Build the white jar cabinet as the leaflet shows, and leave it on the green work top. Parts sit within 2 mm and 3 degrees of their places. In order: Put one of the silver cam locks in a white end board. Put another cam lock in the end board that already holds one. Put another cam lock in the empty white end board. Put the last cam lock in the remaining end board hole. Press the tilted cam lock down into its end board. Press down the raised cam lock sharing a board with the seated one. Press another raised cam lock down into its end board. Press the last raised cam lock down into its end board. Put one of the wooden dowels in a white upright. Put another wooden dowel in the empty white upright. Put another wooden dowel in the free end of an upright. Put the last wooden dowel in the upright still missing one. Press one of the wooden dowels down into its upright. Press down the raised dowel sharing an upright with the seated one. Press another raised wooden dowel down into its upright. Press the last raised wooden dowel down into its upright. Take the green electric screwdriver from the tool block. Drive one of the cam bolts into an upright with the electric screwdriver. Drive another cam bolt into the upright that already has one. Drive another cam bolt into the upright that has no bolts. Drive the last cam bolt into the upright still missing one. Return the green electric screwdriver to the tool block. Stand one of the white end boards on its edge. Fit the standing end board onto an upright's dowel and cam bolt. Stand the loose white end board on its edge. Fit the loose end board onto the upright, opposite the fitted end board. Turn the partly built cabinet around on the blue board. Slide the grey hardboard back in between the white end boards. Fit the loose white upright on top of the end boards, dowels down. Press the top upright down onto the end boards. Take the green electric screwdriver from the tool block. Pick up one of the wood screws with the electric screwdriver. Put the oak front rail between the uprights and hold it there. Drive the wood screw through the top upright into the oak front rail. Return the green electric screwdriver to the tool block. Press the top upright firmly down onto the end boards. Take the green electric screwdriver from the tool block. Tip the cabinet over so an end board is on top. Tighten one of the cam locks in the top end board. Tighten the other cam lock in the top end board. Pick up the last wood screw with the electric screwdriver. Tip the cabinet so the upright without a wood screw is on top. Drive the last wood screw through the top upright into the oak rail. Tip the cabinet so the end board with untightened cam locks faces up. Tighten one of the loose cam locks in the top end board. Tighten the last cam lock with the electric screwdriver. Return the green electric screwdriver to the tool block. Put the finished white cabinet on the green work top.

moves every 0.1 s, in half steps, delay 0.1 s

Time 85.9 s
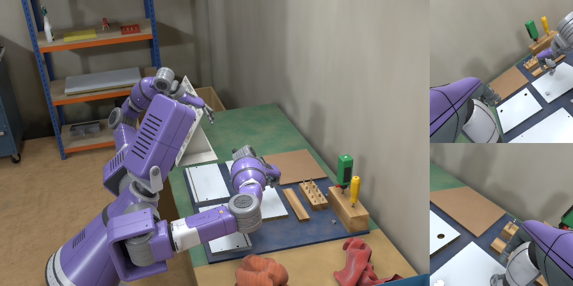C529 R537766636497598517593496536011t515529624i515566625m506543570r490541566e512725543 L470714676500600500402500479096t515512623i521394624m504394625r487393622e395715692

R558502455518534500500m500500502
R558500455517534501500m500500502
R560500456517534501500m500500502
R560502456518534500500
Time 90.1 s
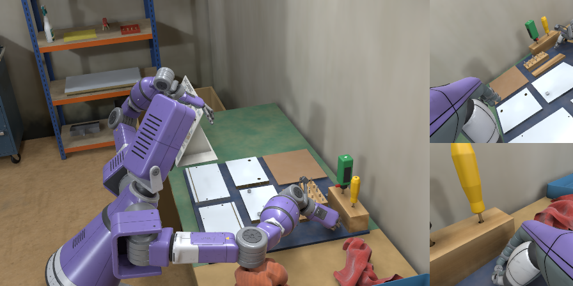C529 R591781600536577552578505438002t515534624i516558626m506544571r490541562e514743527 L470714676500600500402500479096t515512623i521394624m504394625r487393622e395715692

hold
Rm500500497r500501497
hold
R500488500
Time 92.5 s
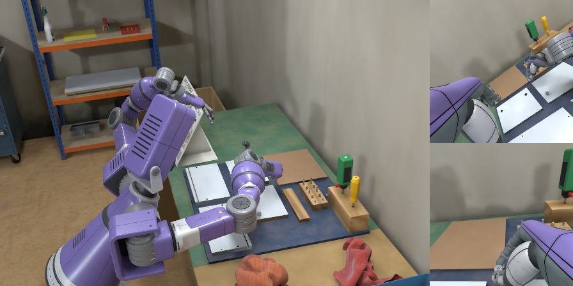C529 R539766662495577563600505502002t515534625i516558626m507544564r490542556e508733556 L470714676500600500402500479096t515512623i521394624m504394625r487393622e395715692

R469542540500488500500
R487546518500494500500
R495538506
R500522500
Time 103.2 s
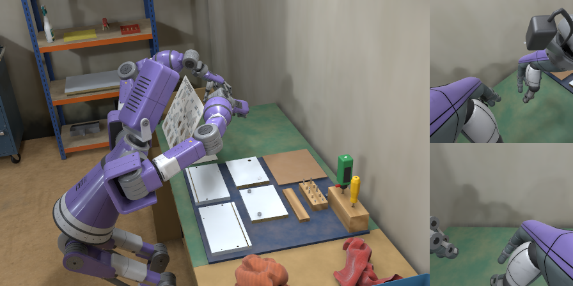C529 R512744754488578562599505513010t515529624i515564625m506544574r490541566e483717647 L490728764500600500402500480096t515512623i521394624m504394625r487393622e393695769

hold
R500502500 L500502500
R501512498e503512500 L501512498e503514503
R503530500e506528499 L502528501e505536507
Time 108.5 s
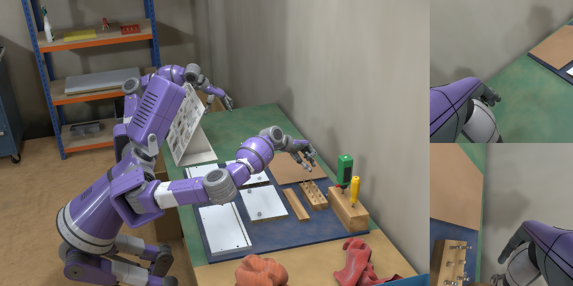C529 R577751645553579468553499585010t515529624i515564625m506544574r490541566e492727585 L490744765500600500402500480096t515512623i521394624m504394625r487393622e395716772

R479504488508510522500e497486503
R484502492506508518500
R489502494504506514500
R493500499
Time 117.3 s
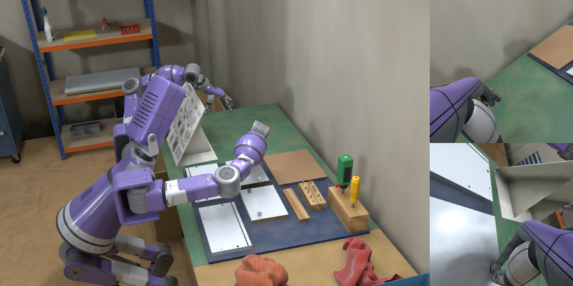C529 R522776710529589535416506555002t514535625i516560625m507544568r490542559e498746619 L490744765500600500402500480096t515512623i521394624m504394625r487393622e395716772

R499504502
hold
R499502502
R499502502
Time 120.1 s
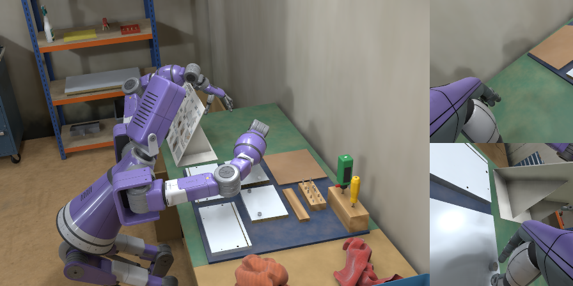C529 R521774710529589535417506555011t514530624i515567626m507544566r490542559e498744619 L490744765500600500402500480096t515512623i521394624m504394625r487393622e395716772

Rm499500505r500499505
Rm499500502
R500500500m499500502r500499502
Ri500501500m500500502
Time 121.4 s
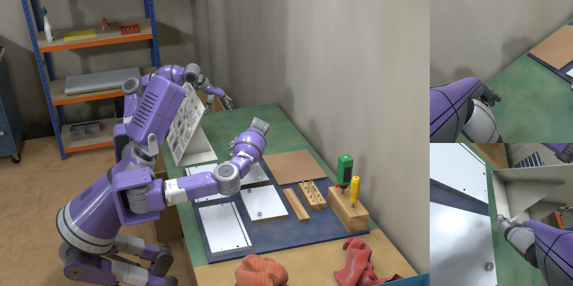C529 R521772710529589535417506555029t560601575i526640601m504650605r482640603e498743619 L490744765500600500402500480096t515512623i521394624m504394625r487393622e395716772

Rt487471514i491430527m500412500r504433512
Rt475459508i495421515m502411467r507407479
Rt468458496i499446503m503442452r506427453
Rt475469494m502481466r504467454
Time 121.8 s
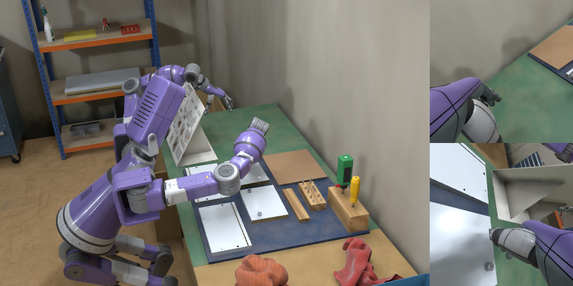C529 R521772710529589535417506555000t548576589i516578629m504563612r486572616e498743619 L490744765500600500402500480096t515512623i521394624m504394625r487393622e395716772

Rt486483494i500494499
Rt494495498i500496499m500499494r500499493
R501500498t498498499i500496499r500501495
R502500491501508506500t498498498i500495499r500501496
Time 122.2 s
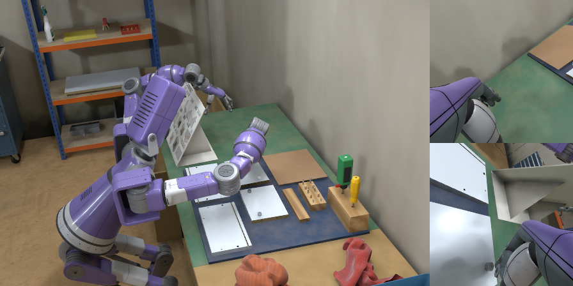C529 R521772710529589535417506555000t523546582i517553626m506544577r490539570e498743619 L490744765500600500402500480096t515512623i521394624m504394625r487393622e395716772

R505500481501516514500i500497499
R509500471502522520500
R512500466503528521500
R512500463502530523500
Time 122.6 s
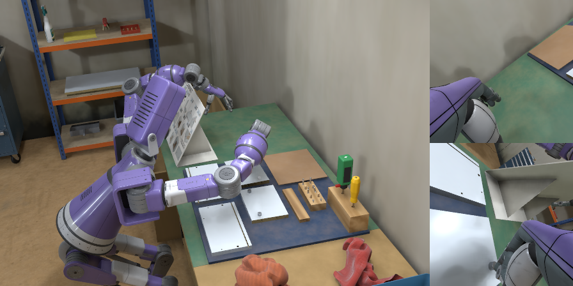C529 R522772706525591533422499563000t522544580i517548625m506543575r490540566e499745615 L490744765500600500402500480096t515512623i521394624m504394625r487393622e395716772

R513500462504530524500
R512500463504530524500e501506454
R512502461502530525500e500504453
R512500461502530525500
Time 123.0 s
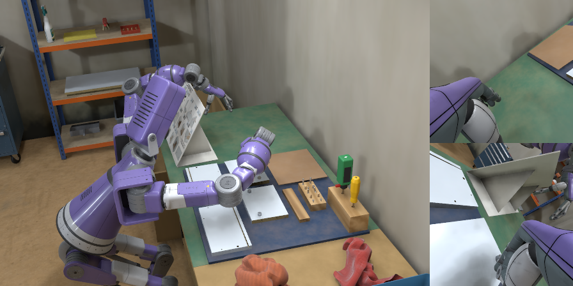C529 R525772698517594530439486578000t521544580i517548625m506543575r490540566e499747605 L490744765500600500402500480096t515512623i521394624m504394625r487393622e395716772

R511502462504530524500
R512500463502530523500
R512500463502530523500
R512500461502532525500
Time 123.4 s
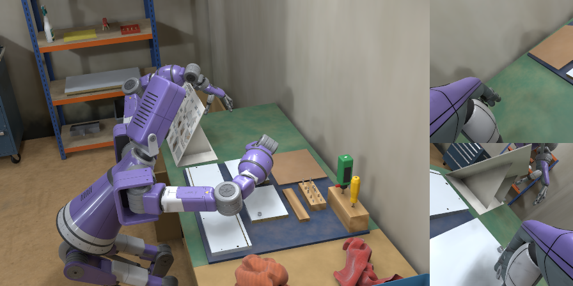C529 R527772690507595529460475588000t521544580i517548625m506543575r490540566e498749596 L490744764500600500402500480096t515512623i521394624m504394625r487393622e395716772

R512502461504530524500
R512502461504528524500
R512502463502528523500e488498459
R509510471502524520500
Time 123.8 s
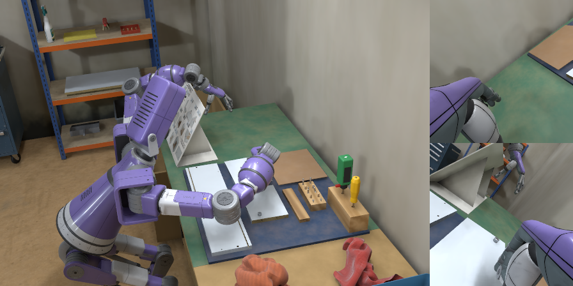C529 R528773683498595531483469594000t521544580i517548625m506543575r490540566e496751586 L490744765500600500402500480096t515512623i521394624m504394625r487393622e395716772

R505516478503516513500
R503514487501508506500
hold
R499500502500500500500
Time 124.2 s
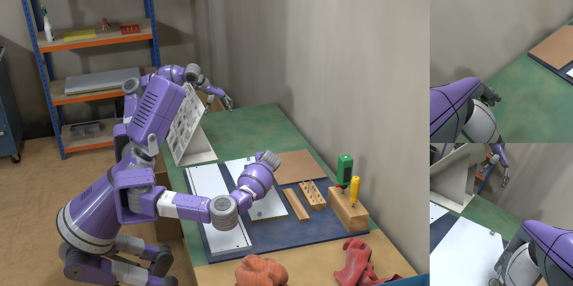C529 R530775677491594533501467594000t521544580i517548625m506543575r490540566e494751580 L490744764500600500402500480096t515512623i521394624m504394625r487393622e395716772

hold
R502502501
R500508503
R499512504
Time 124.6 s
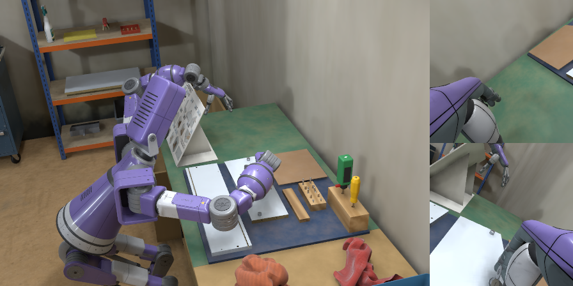C529 R530775677491594533501467594000t521544580i517548625m506543575r490540566e494751580 L490744765500600500402500480096t515512623i521394624m504394625r487393622e395716772

R499512502
hold
R501502496
R501502496
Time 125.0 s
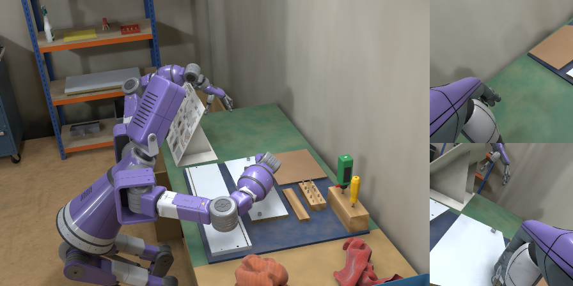C529 R530777678491594533501467594000t521544580i517548625m506543575r490540566e494753580 L490744765500600500402500480096t515512623i521394624m504394625r487393622e395716772

R502502494
R501500496
R499500494
R499498494
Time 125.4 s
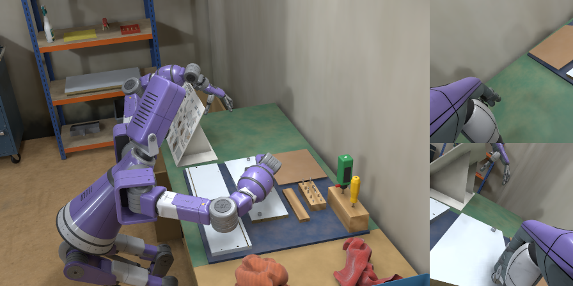C529 R530777677491594533501467594000t521544580i517548625m506543575r490540566e494753580 L490744765500600500402500480096t515512623i521394624m504394625r487393622e395716772

R500496500
R499490507
R500486510
R498484509
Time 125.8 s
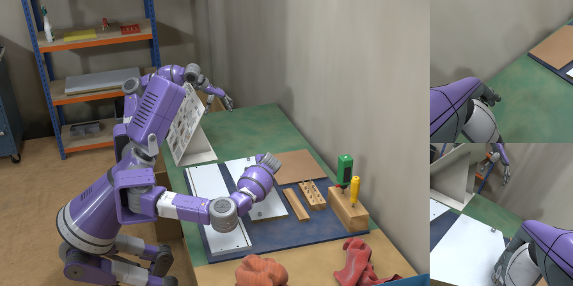C529 R530776677491594533501467594000t521544580i517548625m506543575r490540566e494753580 L490744765500600500402500480096t515512623i521394624m504394625r487393622e395716772

R498478506
R499476504
R500482503
hold
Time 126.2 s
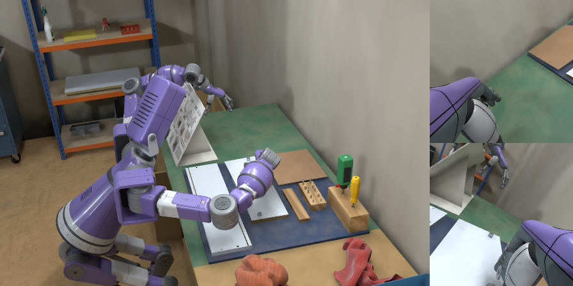C529 R530773678491594533501467594000t521544580i517548625m506543575r490540566e495751581 L490744765500600500402500480096t515512623i521394624m504394625r487393622e395716772

hold
hold
R500510497
R501520496
R501526496e498506493
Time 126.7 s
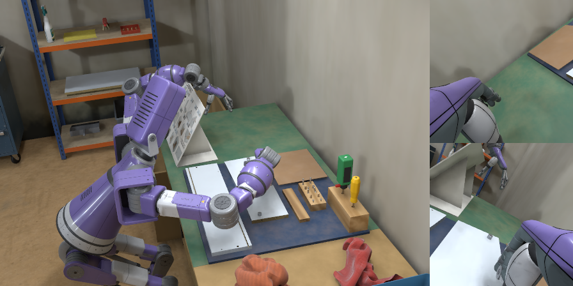C529 R530772678491594533501467594000t521544580i517548625m506543575r490540566e495750581 L490744765500600500402500480096t515512623i521394624m504394625r487393622e395716772

R501524496
R501518496
R502512494
R502506494
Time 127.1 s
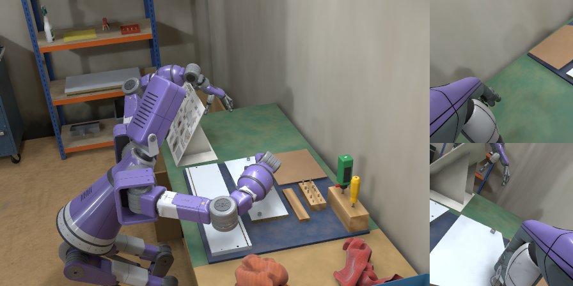C529 R530777677491594533501467594000t521544580i517548625m506543575r490540566e494752580 L490744765500600500402500480096t515512623i521394624m504394625r487393622e395716772

R501502496
R501500496
R501500496
R501500496
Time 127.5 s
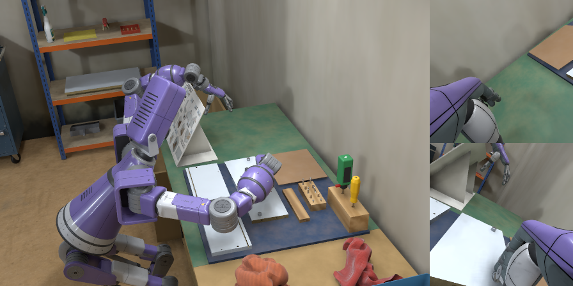C529 R530777676491594533501467594000t521544580i517548625m506543575r490540566e494753579 L490744765500600500402500480096t515512623i521394624m504394625r487393622e395716772

R500500497i500499500
R500500497i500498499
hold
hold
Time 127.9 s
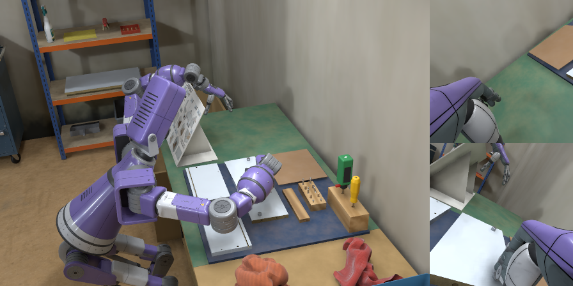C529 R530777676491594533501467594000t521544580i517548625m506543575r490540566e494753579 L490744765500600500402500480096t515512623i521394624m504394625r487393622e395716772

hold
hold
hold
R501502498
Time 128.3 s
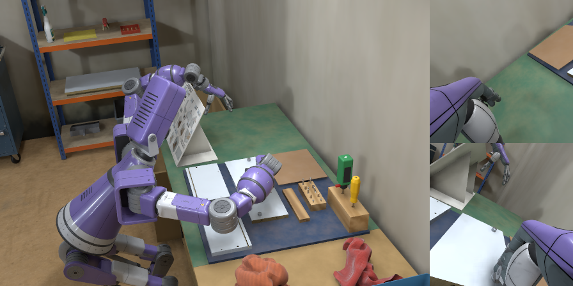C529 R530777675491594533501467594000t521543580i518545624m506543575r490540566e494753579 L490744765500600500402500480096t515512623i521394624m504394625r487393622e395716772

Ri500502501
R500500500
R499498504i500503501
R498496506
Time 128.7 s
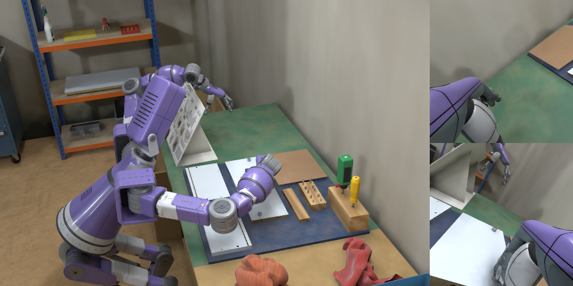C529 R530778675491594533501467594000t521543580i518546624m506543575r490540566e494753579 L490744765500600500402500480096t515512623i521394624m504394625r487393622e395716772

R499494507
R499490507
R498486509
R498478506
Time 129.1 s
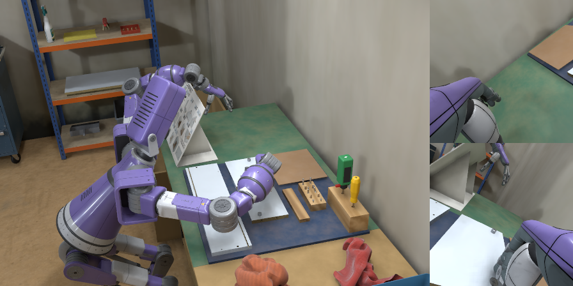C529 R530777677491594533501467594000t521544580i518546624m506543575r490540566e494752580 L490744765500600500402500480096t515512623i521394624m504394625r487393622e395716772

R499474504
R500480503
hold
hold
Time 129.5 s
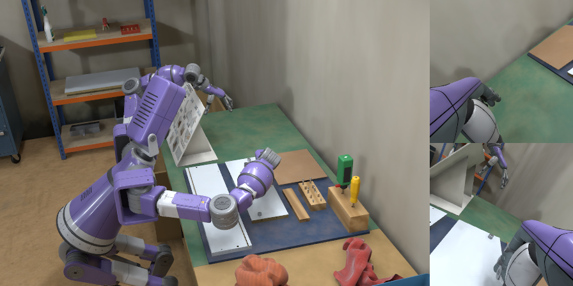C529 R530772678491594533501467594000t521544580i518546624m506543575r490540566e495750581 L490744765500600500402500480096t515512623i521394624m504394625r487393622e395716772

hold
R500510487500504500500
R502518476500508500500
R503520471500510500500
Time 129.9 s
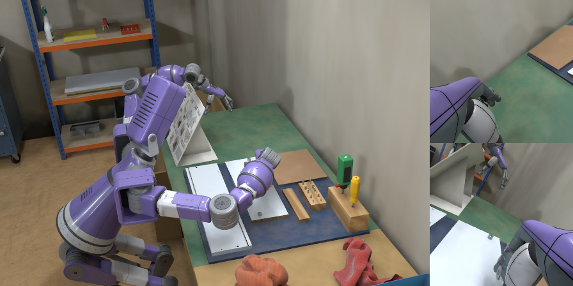C529 R530772677492594533502467594000t521544580i518546624m506543575r490540566e494751580 L490744765500600500402500480096t515512623i521394624m504394625r487393622e395716772

R503516474500508500500
R501512486
R499504494
R500500500
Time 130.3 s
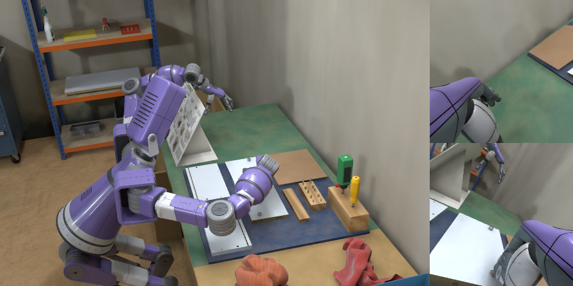C529 R531776672493594534507467594000t521544580i518546624m506543575r490540566e492752575 L490744764500600500402500480096t515512623i521394624m504394625r487393622e395716772

hold
hold
R500508500e500496500
R500516500
R501518498500502500500
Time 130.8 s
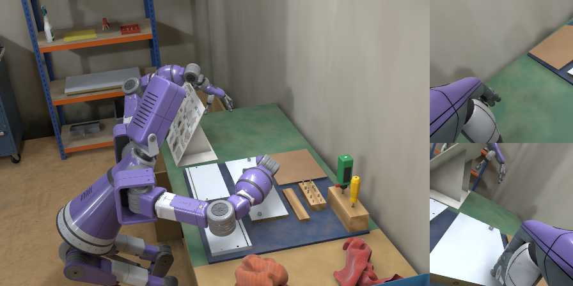C529 R531776672493594534507467594000t521544580i518546624m506543575r490540566e492752575 L490744765500600500402500480096t515512623i521394624m504394625r487393622e395716772

R501518498
R501514498
Ri499502501
hold
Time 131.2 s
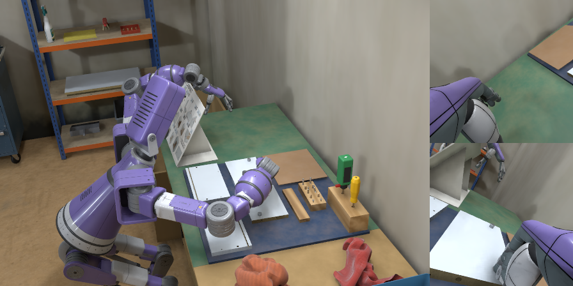C529 R531778672494594534508466594000t521544580i518546624m506543575r490540566e492753574 L489744764500600500402500480096t515512623i521394624m504394625r487393622e395716772

Ri499502501
hold
hold
R502494501i499502501
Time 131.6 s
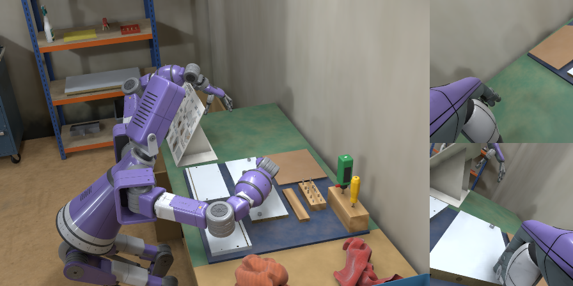C529 R530778672494594534508466594000t521544580i517547624m506543575r490540566e492753574 L489744764500600500402500480096t515512623i521394624m504394625r487393622e395716772

R500472503i499503501
R497454516500498500500
R492452532500496500500i500499500
R486472561500492500500e520478551
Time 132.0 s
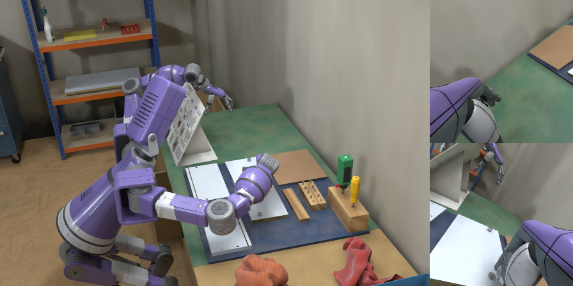C529 R530773673493594534508467594000t521544580i517550625m506543575r490540566e492751576 L490744764500600500402500480096t515512623i521394624m504394625r487393622e395716772

R482488584500490500500e523484566
R478500599500488500500e525490580
R479500597500490500500e520494582
R478500596500490500500e515496582
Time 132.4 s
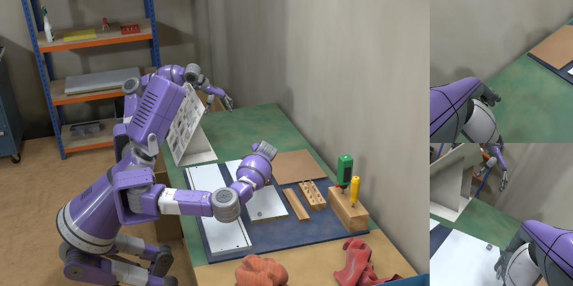C529 R527769689490594533501467594000t521544580i517548625m506543575r490540566e497747588 L490744765500600500402500480096t515512623i521394624m504394625r487393622e395716772

R479504591500490500500e509498580
R485516565501494498500
R491526542501496498500
R499522514
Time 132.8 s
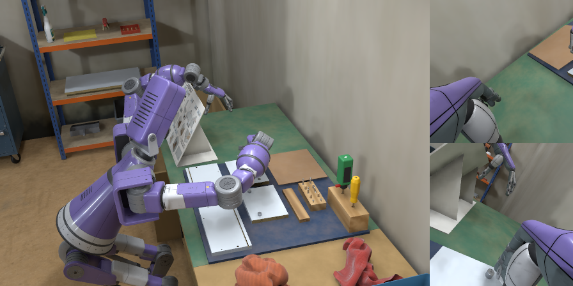C529 R522771707488594532495467594000t521544580i517548625m506543575r490540566e499747604 L490744765500600500402500480096t515512623i521394624m504394625r487393622e395716772

R499508504
hold
hold
R500510500
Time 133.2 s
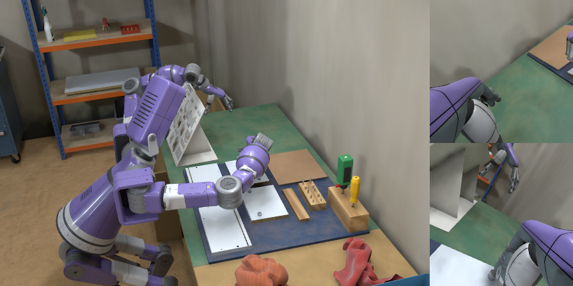C529 R522773709488594532494467594000t521544580i517548625m506543575r490540566e499749606 L490744764500600500402500480096t515512623i521394624m504394625r487393622e395716772

R500518500
R500522500
R500520500
R500522500
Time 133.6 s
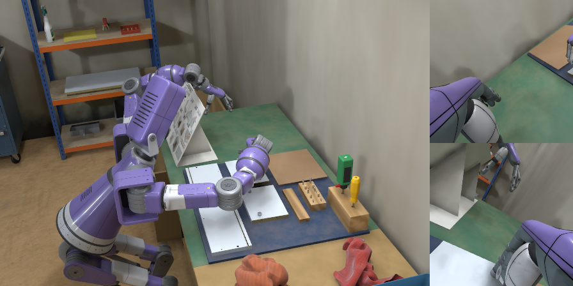C529 R522776709489594532494467594000t521544580i517548625m506543575r490540566e499750606 L490744765500600500402500480096t515512623i521394624m504394625r487393622e395716772

R500520500
R501514498
hold
hold
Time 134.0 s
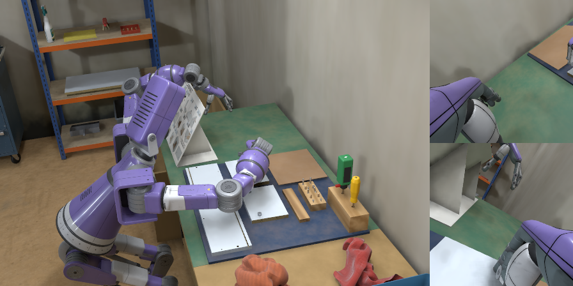C529 R522778709489594533494466594000t521544580i517548625m506543575r490540566e499752606 L490744764500600500402500480096t515512623i521394624m504394625r487393622e395716772

R500490500
R501466496
R499450473500508500500e498464467
R496452442500518500500e493460430
